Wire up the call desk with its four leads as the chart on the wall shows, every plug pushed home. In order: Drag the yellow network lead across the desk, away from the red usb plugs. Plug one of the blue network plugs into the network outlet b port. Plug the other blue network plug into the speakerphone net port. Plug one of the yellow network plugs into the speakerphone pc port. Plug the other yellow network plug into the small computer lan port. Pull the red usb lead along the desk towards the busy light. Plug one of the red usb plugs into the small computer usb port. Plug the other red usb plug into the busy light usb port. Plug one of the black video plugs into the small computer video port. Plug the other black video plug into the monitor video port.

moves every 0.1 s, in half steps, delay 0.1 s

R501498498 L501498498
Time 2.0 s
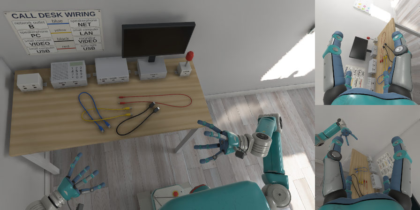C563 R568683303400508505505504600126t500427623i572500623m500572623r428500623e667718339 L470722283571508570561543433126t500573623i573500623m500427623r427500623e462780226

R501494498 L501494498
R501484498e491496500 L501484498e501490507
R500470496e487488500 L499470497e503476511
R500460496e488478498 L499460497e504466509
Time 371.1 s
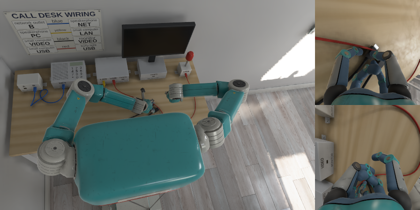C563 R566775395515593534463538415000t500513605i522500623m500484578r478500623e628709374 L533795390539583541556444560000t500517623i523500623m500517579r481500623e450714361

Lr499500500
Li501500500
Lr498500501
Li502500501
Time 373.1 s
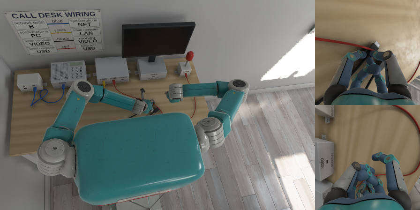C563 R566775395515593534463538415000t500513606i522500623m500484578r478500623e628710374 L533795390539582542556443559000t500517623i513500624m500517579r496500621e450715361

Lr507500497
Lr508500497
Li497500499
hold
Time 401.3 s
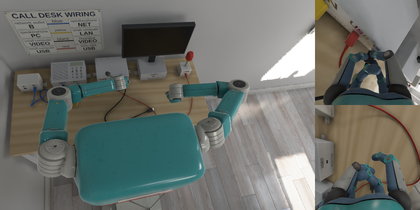C563 R566775395515593534463538415000t500513605i522500623m500484578r478500623e628710374 L490787423509583556477447582000t500517623i507500622m500517579r478500627e427724356

L497498503500500500500
L500496504495500519500
L500496504497498519500
L497498503500498504500
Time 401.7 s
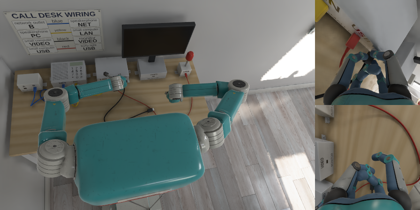C563 R566775395515593534463538415000t500513606i522500623m500484577r478500623e628710374 L490788423510583555477448582000t500517623i507500622m500517579r478500627e426724356

L493500503504500485500
L493500503505500476500
L495498504501498493500
L498496505497498514500
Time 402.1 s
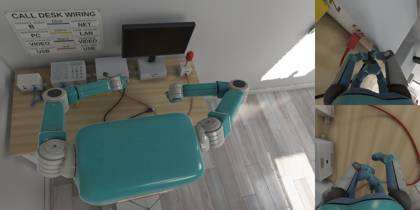C563 R566775395515593534463538415000t500513605i522500623m500484578r478500623e628710374 L490788423516581556473448581000t500517623i507500622m500517579r478500627e424725354

L500496504
L497498503
hold
hold
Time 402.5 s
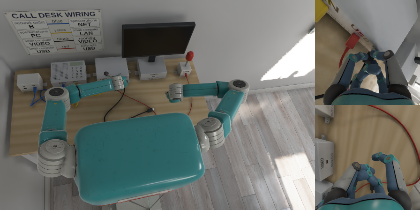C563 R566775395515593534463538415000t500513606i522500623m500484578r478500623e628710374 L490787423510583556476448582000t500517623i507500622m500517579r478500627e426724356

hold
Li511500500r490500500
Lr486500500
Lr487500499
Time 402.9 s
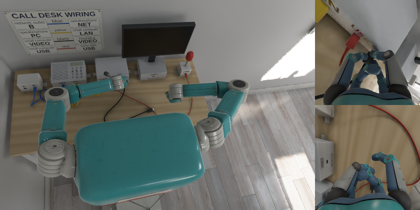C563 R566775395515593534463538415000t500513606i522500623m500484578r478500623e628710374 L490787423510582556476448582000t500517623i509500621m500517579r476500627e426724356

Lt500500501i509500500r492500499
Li502500500r502500500
Lt500500501i499500500r505500500
Li496500501r506500500
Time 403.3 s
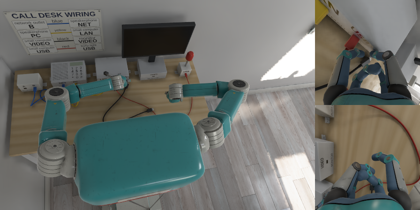C563 R566775395515593534463538415000t500513605i522500623m500484578r478500623e628710374 L490787424510582556476448582000t500516623i518500621m500517579r467500627e426724356

Li496500501r504500500
Li498500500
hold
Lt500501500
Li501500500
Lt500501499
L503490492502500504500
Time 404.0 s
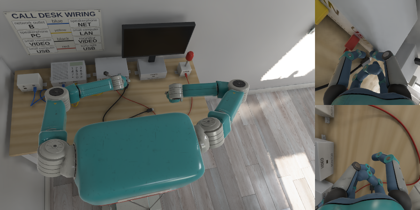C563 R566775395515593534463538415000t500513606i522500623m500484578r478500623e628710374 L489788424510582556476448582000t500516623i515500622m500517579r472500627e426724356

L507484486501498508500t500501499
L512486484501496517500t500501500r499500499
L516490482500494524500t500500501i500500501r499500498
L517490484500494526500r498500497
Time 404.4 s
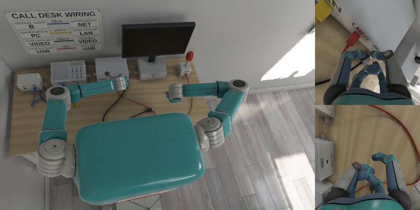C563 R566775395515593534463538415000t500513605i522500623m500484578r478500623e628710374 L491786422504583556478446581000t500517622i515500622m500517579r472500627e428723357

L513490485501494522500
L507492490499496513500
hold
L501498497
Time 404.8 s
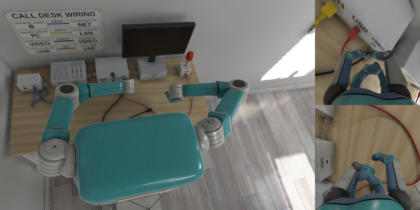C563 R566775395515593534463538415000t500513606i522500623m500484578r478500623e628710374 L493784419489582556483443580000t500517623i515500623m500517579r471500624e436721359

hold
Lt500492500i506500500r508500500
Lt500473487
Lt500468479
hold
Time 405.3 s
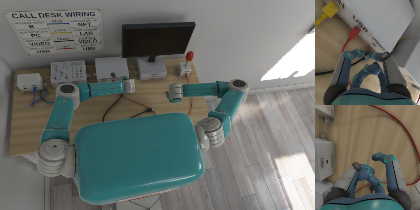C563 R566775395515593534463538415000t500513605i522500623m500484578r478500623e628710374 L493784419489582556484443580000t500508622i518500623m500517579r475500624e436721359

hold
Lt500493492
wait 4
Lt500521515i497500500r503500500
Lt500528513
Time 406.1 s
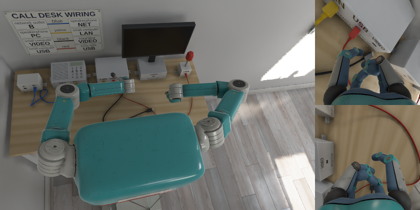C563 R566775395515593534463538415000t500513606i522500623m500484577r478500623e628710374 L493784419489582556484443580000t500490608i521500623m500517578r478500624e436721359

Lt500527511
Lt500525504
Lt500517502
hold
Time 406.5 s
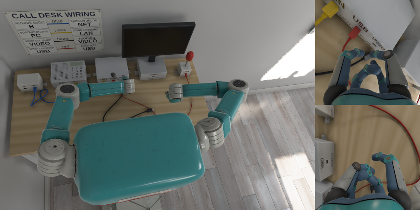C563 R566775395515593534463538415000t500513605i522500623m500484578r478500623e628710374 L493784419489582556484443580000t500519621i519500623m500517579r481500624e436721359

hold
hold
hold
hold
L502504499498510501500
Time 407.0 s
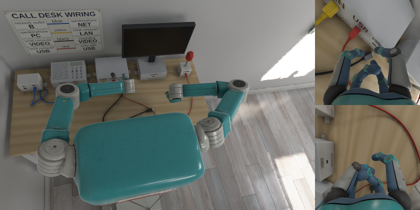C563 R566775395515593534463538415000t500513606i522500623m500484577r478500623e628710374 L493784419489582556484443580000t500530623i518500623m500517579r481500624e436721359

L503510497496522500500
L505514496496530500500
L505514496496532500500
L505514496496534500500
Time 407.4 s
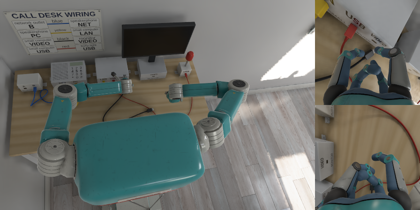C563 R566775395515593534463538415000t500513605i522500623m500484578r478500623e628710374 L494787418498584555498445584000t500530623i518500623m500517579r481500624e434721358

L505514496493532499500
L503514497494528501500
L504510498496526500500
L504504498
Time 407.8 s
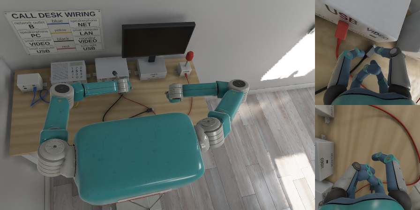C563 R566775395515593534463538415000t500513605i522500623m500484578r478500623e628710374 L495791418510586550517449584000t500530623i518500623m500517579r481500624e431720358

L502498499500504500500
L501498497
hold
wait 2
Li495500500r505500500
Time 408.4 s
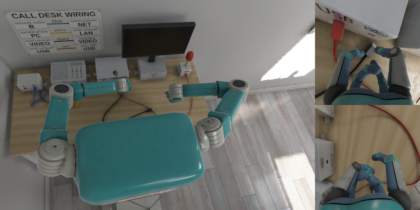C563 R566775395515593534463538415000t500513606i522500623m500484578r478500623e628710374 L496792418512586549521450584000t500530623i518500623m500517579r481500624e430720358

hold
hold
hold
hold
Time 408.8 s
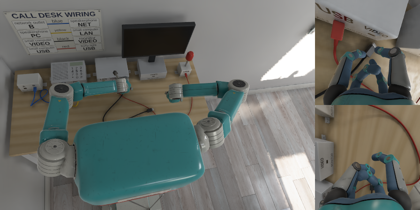C563 R566775395515593534463538415000t500513605i522500623m500484578r478500623e628710374 L496792418512586549521450584000t500530623i514500623m500517579r486500624e430720358

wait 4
L499508498500502500500
L497518497
L497518497
L499512498
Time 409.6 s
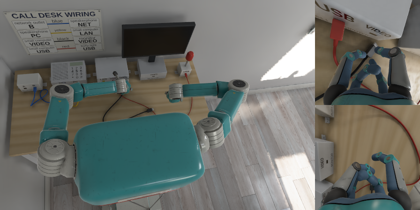C563 R566775395515593534463538415000t500513605i522500623m500484578r478500623e628710374 L495794417512587549521450584000t500530623i513500623m500517579r486500623e430721358

L502506499
hold
hold
L499498498i500500501
hold
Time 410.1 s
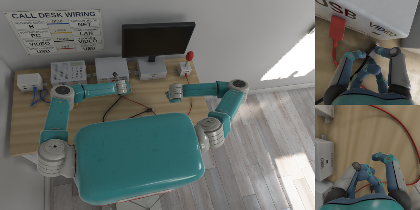C563 R566775395515593534463538415000t500513606i522500623m500484578r478500623e628710374 L495795417512586549522450584000t500530623i513500623m500517579r487500623e431722357

hold
Li495500500r508500499
L502498499i493500499r518500490
Li480500488
Li482500488r515500489
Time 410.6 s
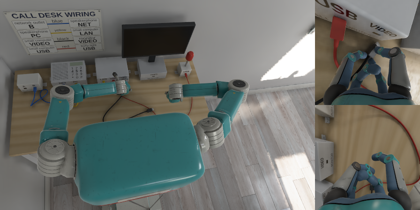C563 R566775395515593534463538415000t500513606i522500623m500484578r478500623e628710374 L495795417512586549522450584000t500530623i511500624m500517579r492500622e431722357

Lr520500485
Lr520500485
hold
hold
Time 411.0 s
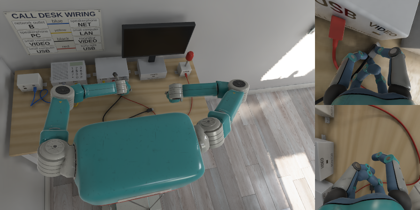C563 R566775395515593534463538415000t500513605i522500623m500484578r478500623e628710374 L495796417512586549522450584000t500530623i510500622m500517579r494500620e431722357

hold
L500488496499498498500
L500482491500494496500
L500482491500486489500
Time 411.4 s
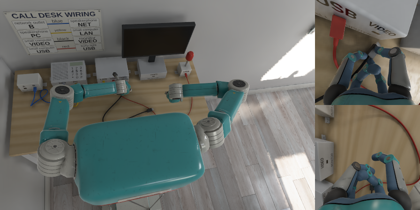C563 R566775395515593534463538415000t500513606i522500623m500484577r478500623e628710374 L495794417513587549520450584000t500530623i510500622m500517579r494500620e430722357

L501486493499476483500
L501486493498472481500
L501488493498472481500
L502490495500472480500
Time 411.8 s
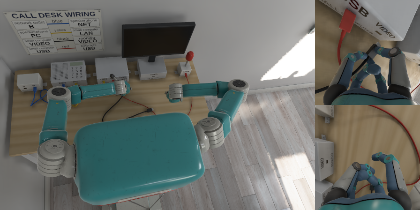C563 R566775395515593534463538415000t500513605i522500623m500484578r478500623e628710374 L496792416515585550499449586000t500530623i510500622m500517579r494500620e428724356

L502490495500472480500
L502488495500472480500
L502490495498472481500
L501490493498474481500
